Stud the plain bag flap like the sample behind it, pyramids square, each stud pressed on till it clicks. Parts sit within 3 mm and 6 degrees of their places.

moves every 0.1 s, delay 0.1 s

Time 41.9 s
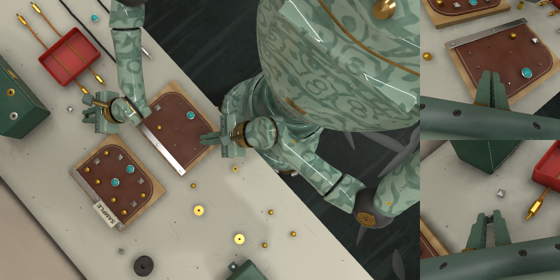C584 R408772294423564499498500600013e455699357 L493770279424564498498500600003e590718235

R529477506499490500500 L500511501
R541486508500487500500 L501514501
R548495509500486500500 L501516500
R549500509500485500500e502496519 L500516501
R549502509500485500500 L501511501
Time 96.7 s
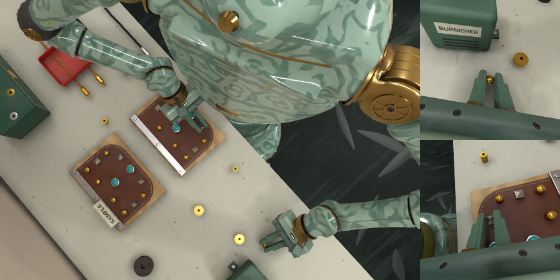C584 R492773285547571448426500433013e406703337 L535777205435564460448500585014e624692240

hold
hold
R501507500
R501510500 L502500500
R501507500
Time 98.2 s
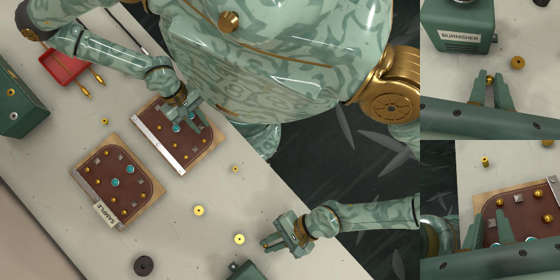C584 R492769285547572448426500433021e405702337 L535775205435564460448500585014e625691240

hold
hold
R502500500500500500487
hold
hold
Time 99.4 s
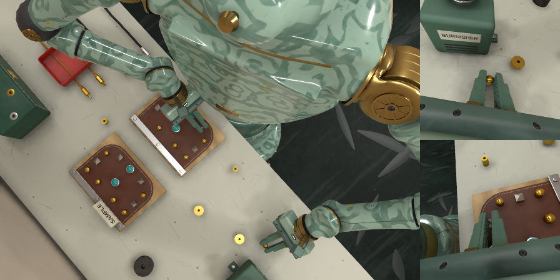C584 R493771285548571448426500433009e406703337 L535775205435564460448500585014e625691240

R500515501 L500499501
R500510501 L494486506500503500500
R500504501502500502512 L487474514500506500500
R500496501502500502500 L477476527500510500500
R500485499 L468486537500513500500
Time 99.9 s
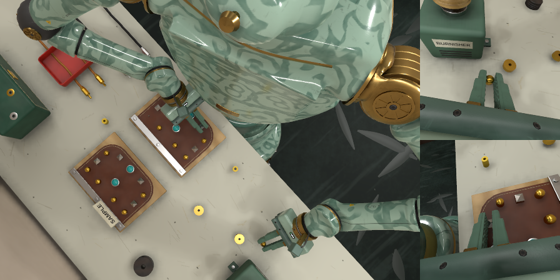C584 R492772285547571448426500433021e406703337 L531768209433564463452500588014e625687237

R495475493 L464494542500515500500
R489472484500500500513 L463498543500515500500
R480476473499499499500 L462500543500515501500
R474482464498499498519 L463501543500515500500
R471485460498499498500 L463501544501515500500
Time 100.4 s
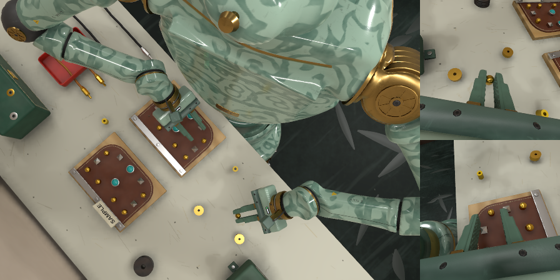C584 R486759276548570448426500432049e399691332 L512765231425564482477501597014e613692231

R470486460498499498517 L463501544501515500500
R470486459497499498500 L464500543500515500500
R470486459497499498500 L464500543500515500500
R471486460498499499500 L464500544500515500500
R472487463498499499500 L464500543500515500500
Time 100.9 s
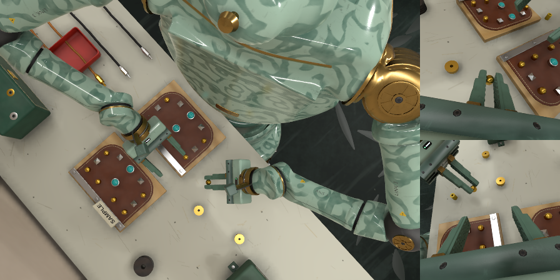C584 R471752257552566446427500431071e394679324 L494765252423564501502500600014e596697226

R477489468 L465500543500515500500
R482492476499500499500 L465500543500515500500
R491495487 L465500544500515500500
R498498496 L465500543500515500500
L466500542500514500500
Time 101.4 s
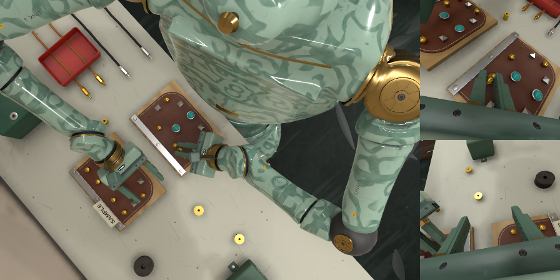C584 R459747242554564445428500431071e394666315 L473766277427564524531500595014e562698224

L468502540500513500500
L474506532500510500500
L481508524500506500500
L491505513
hold
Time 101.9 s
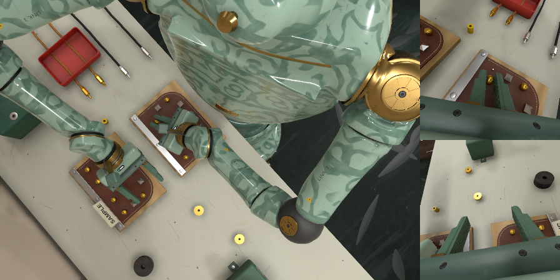C584 R459747242553564445428500431071e394666315 L458768294433564537548500588014e543697231

hold
hold
L493506506
L485510511
L488510509500500500500
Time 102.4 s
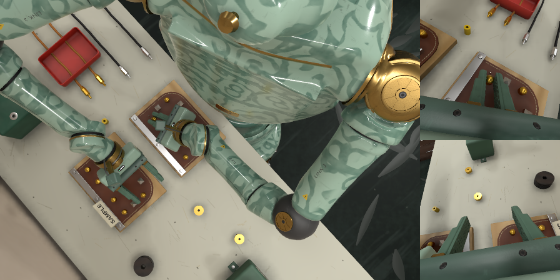C584 R460747242553564445428500431071e394666315 L456770296432564537548500588014e540699234

L496506504
L501504501
L501504501
L501504501
L501504501
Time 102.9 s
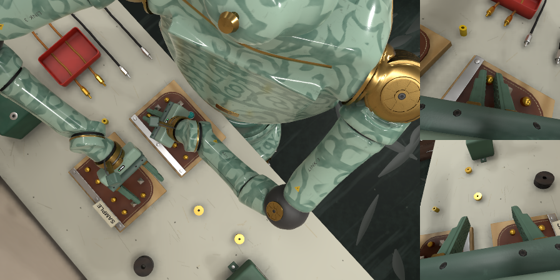C584 R460747242553564445428500431071e394666315 L454773297432564537548500588014e539700237

L502503500
hold
hold
L502502500500500499510
L502502500500500499507
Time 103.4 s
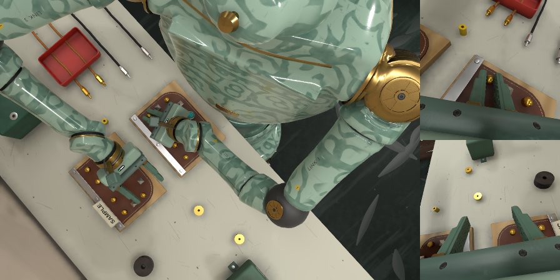C584 R460747242553564445428500431071e394666315 L454773297432564537548500588014e539701237

hold
hold
L501497500
L500490500
L500487500
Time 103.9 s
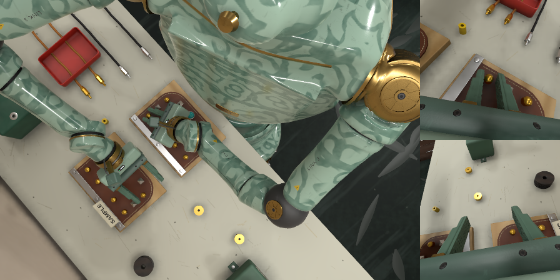C584 R460747242553564445428500431071e394666315 L454773297433564537548500588021e538699236

L501491501
L501496501
hold
hold
L502500500500500501486
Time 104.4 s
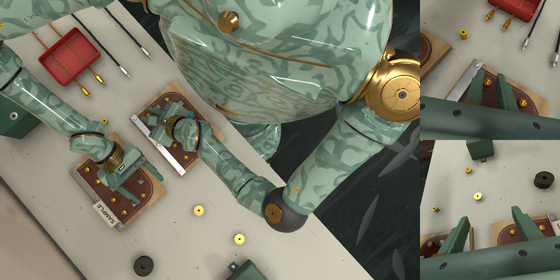C584 R460747242553564445428500431071e394666315 L453769297433564537548500588021e538697235

hold
hold
hold
L501501500
L501505500
L501509501
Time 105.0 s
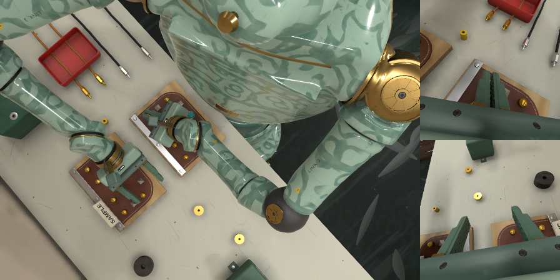C584 R460747242553564445428500431071e394666315 L454770297432564537548500588003e538698235

L502511501
L502514500
L501516500
hold
L501511500
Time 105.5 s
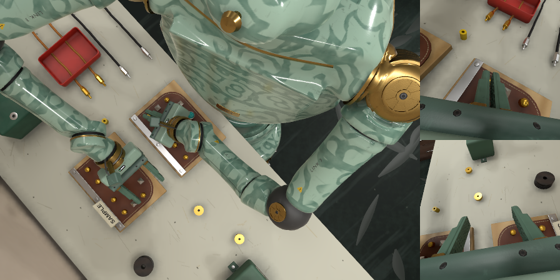C584 R460747242553564445428500431071e394666315 L454770297431562538548500588004e540700236

L501505500
L501499500e493494499
L502491500e494490496
L509478496e501484487
L519471491499500499529e510480479
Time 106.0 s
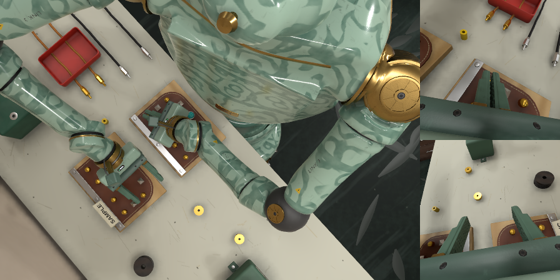C584 R459747242553564445428500431071e394666315 L454768297432564537548500588003e540697233

L531473485e522480474
L540477480500500500540
L545480477501500501531
L547481477501501500525
L546482478500501500500
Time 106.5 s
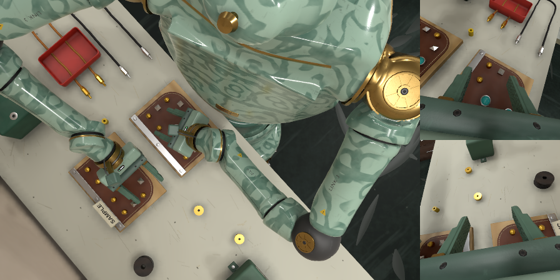C584 R460747242554564445428500431071e394666315 L472755287432564536547500588070e558687219

L543483479
L537486482
L529489486
L517494492
hold
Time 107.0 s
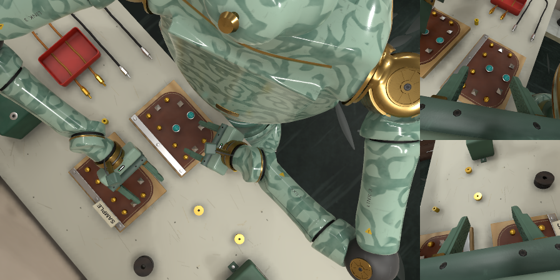C584 R460747242553564445428500431071e394666315 L489747278432564537548500588070e574678213

L502500500
hold
hold
hold
hold
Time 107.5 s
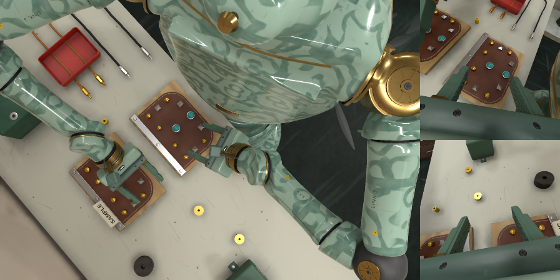C584 R460747242553564445428500431071e394666315 L491747277433564537548500588070e575677213

hold
hold
hold
hold
hold
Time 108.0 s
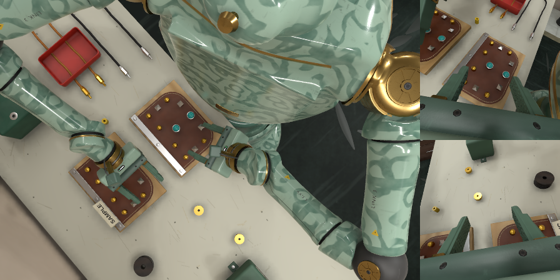C584 R460747242553564445428500431071e394666315 L491747277433564537548500588070e575677213

done
